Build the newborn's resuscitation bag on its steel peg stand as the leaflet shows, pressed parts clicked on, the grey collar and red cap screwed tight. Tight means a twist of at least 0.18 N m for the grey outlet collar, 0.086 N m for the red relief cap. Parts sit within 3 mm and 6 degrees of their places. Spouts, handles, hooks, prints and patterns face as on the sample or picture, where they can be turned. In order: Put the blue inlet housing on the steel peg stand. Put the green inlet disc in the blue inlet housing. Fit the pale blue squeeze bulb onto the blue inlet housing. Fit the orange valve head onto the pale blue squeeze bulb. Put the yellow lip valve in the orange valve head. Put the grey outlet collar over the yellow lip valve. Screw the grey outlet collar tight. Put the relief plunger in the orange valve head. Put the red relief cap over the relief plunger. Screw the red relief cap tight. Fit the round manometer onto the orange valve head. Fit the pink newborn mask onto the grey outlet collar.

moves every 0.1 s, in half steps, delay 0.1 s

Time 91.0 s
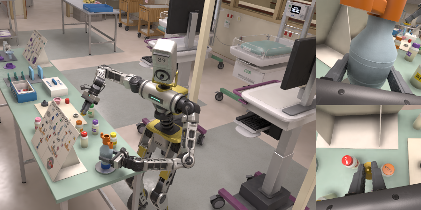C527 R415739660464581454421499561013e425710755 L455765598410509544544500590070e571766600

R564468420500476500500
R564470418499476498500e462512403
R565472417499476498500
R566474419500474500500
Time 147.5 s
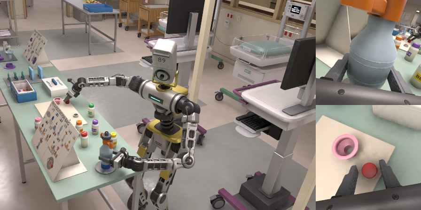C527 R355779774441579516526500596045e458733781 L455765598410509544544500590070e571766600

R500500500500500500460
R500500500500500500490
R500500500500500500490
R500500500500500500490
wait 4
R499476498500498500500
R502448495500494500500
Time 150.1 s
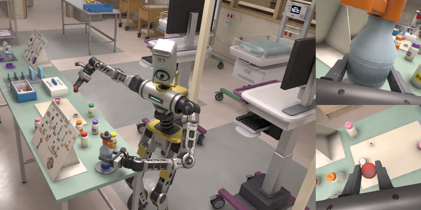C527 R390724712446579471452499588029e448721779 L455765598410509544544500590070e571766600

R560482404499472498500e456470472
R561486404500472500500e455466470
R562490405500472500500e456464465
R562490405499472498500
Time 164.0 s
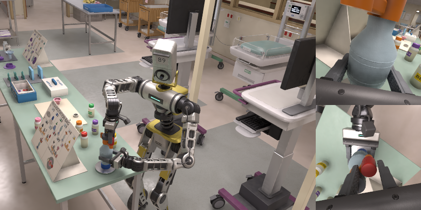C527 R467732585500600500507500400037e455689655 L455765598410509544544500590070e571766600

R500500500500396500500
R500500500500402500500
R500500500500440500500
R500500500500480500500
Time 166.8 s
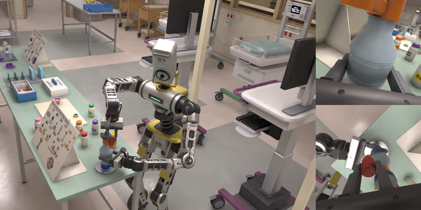C527 R467732585500600500401500511029e456686656 L455765598410509544544500590070e571766600

R500502500502606499500
R500502500500606500500
R500500500500604500500
R500500500500604500500
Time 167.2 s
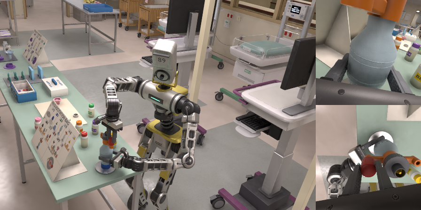C527 R467732585500600500439500579029e456685656 L455765598410508544544500590070e571766600

R500500500500604500500
R501500502500604500500
R500500500500606500500
R500500500500598500500
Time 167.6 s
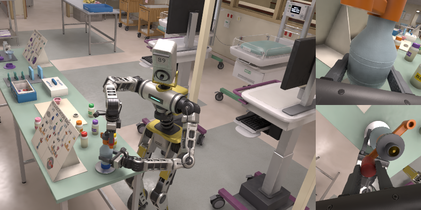C527 R467732585500600500514500599029e457684656 L455765598410508544544500590070e572766600

R500500500500560500500
R500500500500520500500
hold
hold
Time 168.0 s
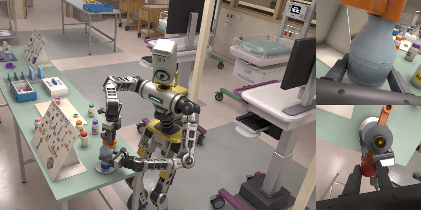C527 R467732585500600500540500592029e457684656 L455765598410508544544500590070e571766600

R500500500500500500510
R500500500500500500508
hold
hold
hold
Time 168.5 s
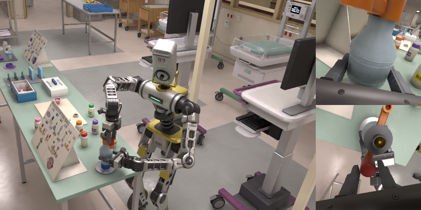C527 R467732585500600500540500592037e457684656 L455765598410509544544500590070e571766600

hold
R500500500500456500500
R500500500500412500500
R500500500500396500500
R500500500500396500500
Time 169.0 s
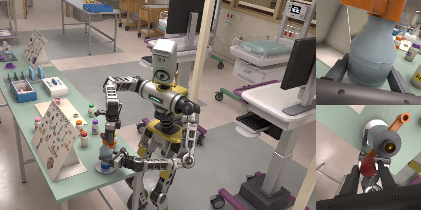C527 R467732585500600500488500599037e457685656 L455765598410509544544500590070e571766600

R500500500500396500500
R500500500500396500500
R500500500500396500500
R500500500500396500500
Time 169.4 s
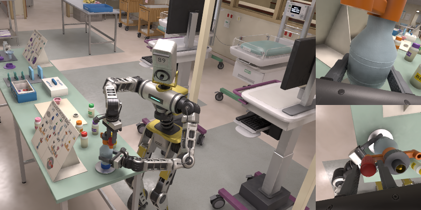C527 R467732585500600500415500553037e456686655 L455765598410509544544500590070e571766600

R500500500500394500500
R500500500500394500500
R500500500500396500500
R500500500500396500500
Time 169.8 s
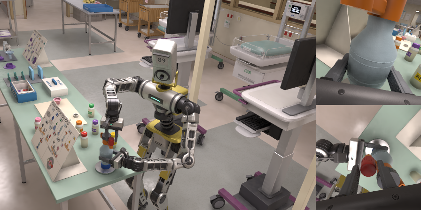C527 R467732585500600500403500476037e456687655 L455765598410509544544500590070e571766600

R500500500500396500500
R500502500500396500500
R500502500500396500500
R502500499500394500500
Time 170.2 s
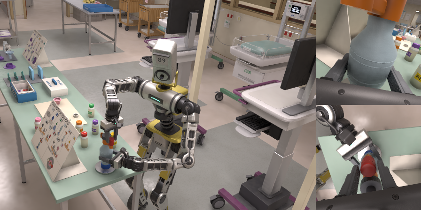C527 R467733585500600500449500414037e455689655 L455765598410509544544500590070e571766600

R500498500500394500500
R500500500500396500500
R500500500500396500500
R500500500500396500500
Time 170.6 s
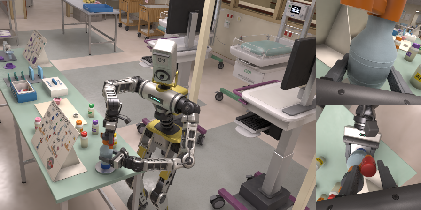C527 R467732585500600500517500401037e455690655 L455765598410509544544500590070e571766600

R500500500502396499500
R500500500502402499500
R502500499500440500500
R500500500500480500500
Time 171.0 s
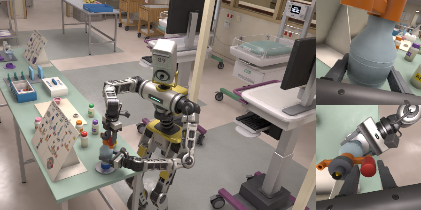C527 R467732585500600500573500432037e455690654 L455765598410509544544500590070e571766600

hold
R500500500500500500500
R500500500500500500495
hold
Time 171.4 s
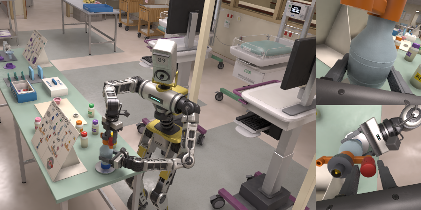C527 R467732585500600500575500433032e455690654 L455765598410509544544500590070e571766600

R500500500500500500495
hold
R500500500500500500495
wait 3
R500500500500544500500
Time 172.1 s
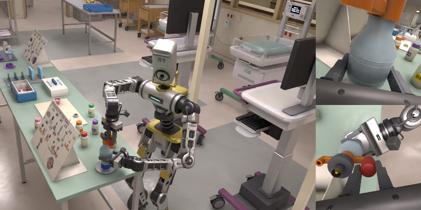C527 R467732585500600500571500430029e455690654 L455765598410509544544500590070e571766600

R500500500500590500500
R500500500500604500500
R500500500500604500500
R500500500501604502500e503490503
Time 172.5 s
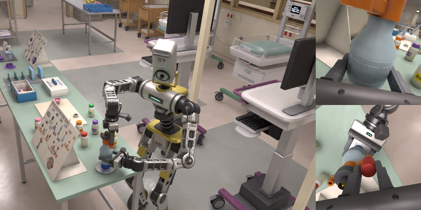C527 R467732585501600500511500401029e455690655 L455765598411509544544500590070e571766600

R500500500501604502500
R501500502500604500500
R501500502500606500500
R500500500500606500500
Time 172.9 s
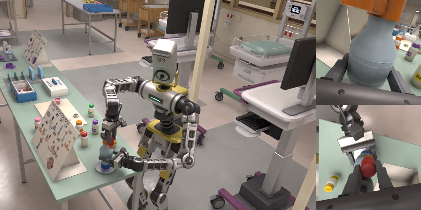C527 R467732585500600500436500423029e455688655 L455765598410509544544500590070e571766600

R500502500500604500500
R500502500500604500500
R500500500500604500500
R500500500500604500500
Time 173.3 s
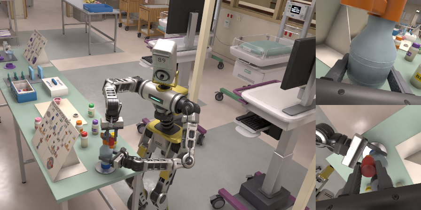C527 R467733585500600500400500492029e455687655 L455765598410509544544500590070e571766600

R500500500500604500500
R501500502500606500500
R500500500500606500500
R500500500502604499500
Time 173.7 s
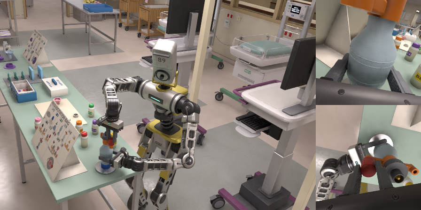C527 R467733585500600499425500566029e455686656 L455765598410509544544500590070e572766600

R500500500502604499500
R501500502500604500500
R501500502500604500500
R500500500502606499500e509488500
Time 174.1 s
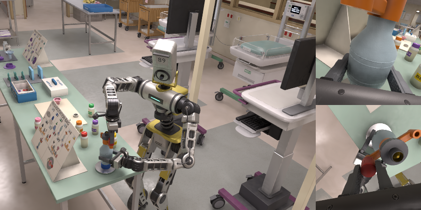C527 R467733585500600499494501600029e456685656 L455765598410508544544500590070e571766600

R500502500502598499500
R500502500500562500500
R498502501500524500500
hold
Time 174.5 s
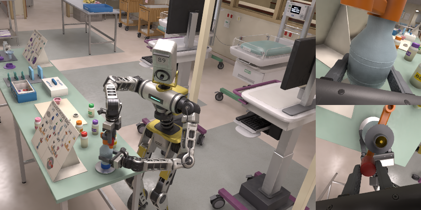C527 R467733585500600500540500592029e457683656 L455765598411509544544500590070e571766600

hold
R500500500501518502500
R500500500501532502500
R501500502500524500500
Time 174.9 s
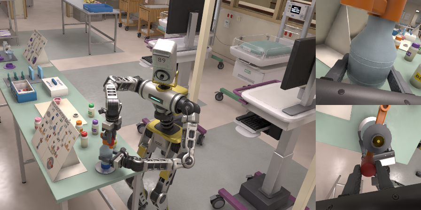C527 R467733585500600500552500585029e457683656 L455765598411508544545500589070e571766600

hold
R500500500
hold
hold
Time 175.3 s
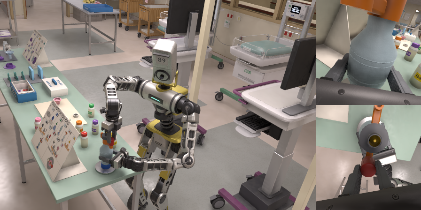C527 R467733585500600500554500584029e457683656 L455765598411509544544500590070e571766600

R500500500500500500510
hold
hold
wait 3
R500476500500500500515
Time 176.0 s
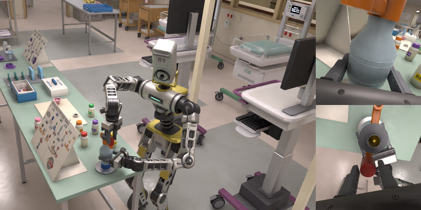C527 R467733585500600500554500584039e457683656 L455765598410509544544500590070e571766600

R498452505501496502500
R482448528503482505500
R461458553503470507500
R445474572504466509500
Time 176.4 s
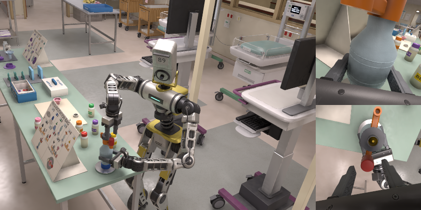C527 R465724589497600501546500589054e454677661 L455765598410508544544500590070e571766600

R440490580504464509500
R439502583505464511500
R439510583505464511500
R438518581502464510500
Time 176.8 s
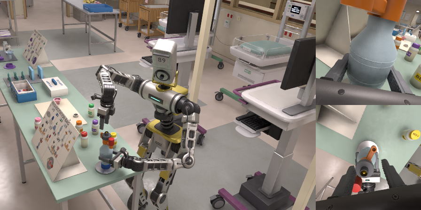C527 R451722606489599502520501598054e438673677 L455765598410509544544500590070e571766600

R440522580502464510500
R441524578501464511500
R441528578501464511500
R441530578501464511500
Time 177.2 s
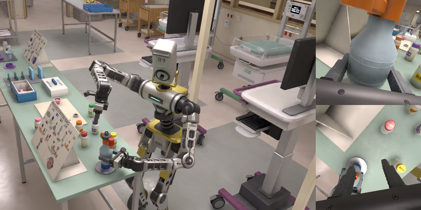C527 R437727624481598498492501600054e426676697 L455765598411509544544500590070e571766600

R443530577499464512500e468522594
R444532574499464512500e473526600
R444534574498464510500e480536604
R444534574495464509500
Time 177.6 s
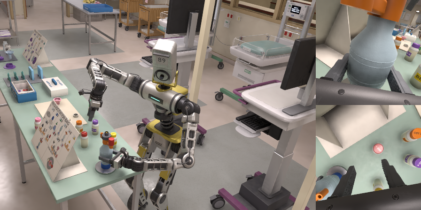C527 R425734641474596490464500593054e419682719 L455765598410509544544500590070e571766600

R444534574495464509500
R444534574496464511500
R444536574495464509500
R446536573493464508500
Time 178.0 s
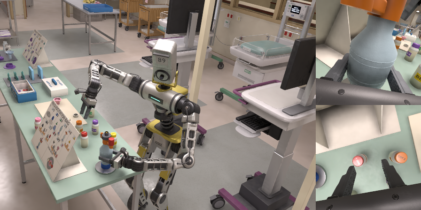C527 R412742657472593478440500580054e420695744 L455765598411509544544500590070e571766600

R446536573493464508500
R447536573493464508500
R447538573493462508500
R447538573493462508500
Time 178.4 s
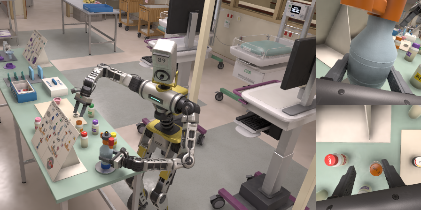C527 R400750673475590465420501560054e431709765 L455765598411509544544500590070e571766600

R447538573492464506500e554548555
R449538572491464504500
R449538572489462505500
R450540574491462504500
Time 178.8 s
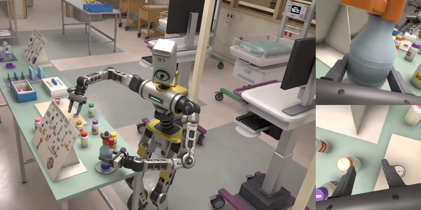C527 R387760691484586451405501532054e441718774 L455765598411509544544500590070e571766600

R452538568491464504500
R461530555493472503500
R475522540495478503500e498510496
R487510519497488503500e496508495
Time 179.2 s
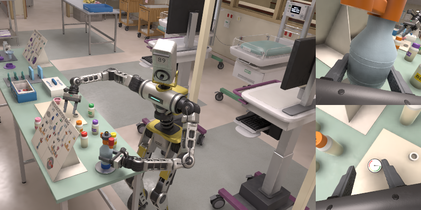C527 R379766703493582444401501513054e442719775 L455765598410509544544500590070e571766600

hold
R500500500
hold
R500504500
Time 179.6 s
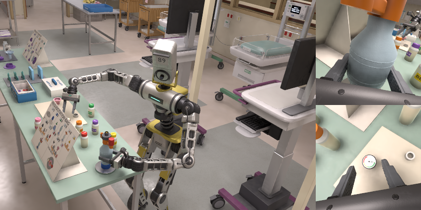C527 R378767705494582443400500509054e442720775 L455765598410509544544500590070e571766600

R498518492
R497534484
R497542479e484478490
R497544479e481474487
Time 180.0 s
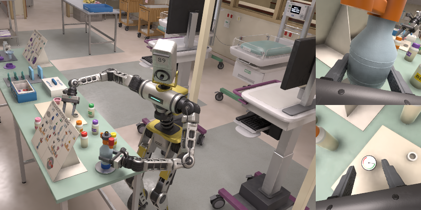C527 R377772702494582443400500509054e440717773 L455765598411509544544500590070e571766600

R499536483e483484486
R499524487e486490489
R499512494500500500500
hold
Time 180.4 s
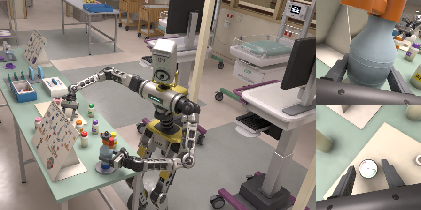C527 R377779699494582443400500509054e437714771 L455765598411509544544500590070e571766600

hold
R500500500500500500460
R500500500500500500460
R500500500500500500460
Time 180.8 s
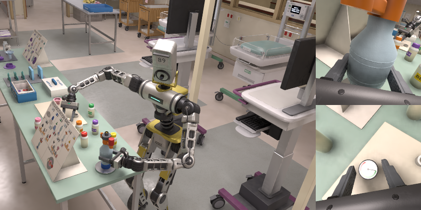C527 R377779699495582443400500509037e437714771 L455765598411509544544500590070e571766600

R500500500500500500490
R500500500500500500490
R500500500500500500490
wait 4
R500478500
R501452497
R506428493
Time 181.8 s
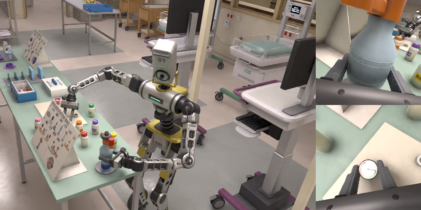C527 R377774699494582443400500509036e437714772 L455765598411509544544500590070e571766600

R517416484
R535424462
R552440441
R563452431
